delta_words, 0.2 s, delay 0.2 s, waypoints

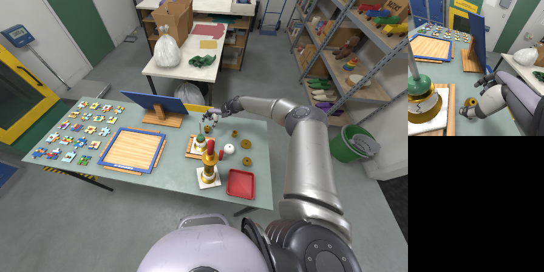R 19 581 459, -36 87 -34, -69 0 72, 34, tips 13 7 105, 13 71 105, 5 36 62, -8 34 55. Base. Head -5 57. Camera 681, 0 84 55, 100 0 0

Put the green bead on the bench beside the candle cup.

R left 28 up 18 near 80 ccw 7 open 1t500500500i500500500m500500501r500500500 B501500500 E501499
